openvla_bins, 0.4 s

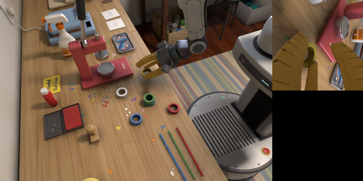R 30 -88 824, -77 35 53, -63 -49 -60, 46. Camera 1409, -7 -60 -79

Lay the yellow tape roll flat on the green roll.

130 170 74 126 107 101 97
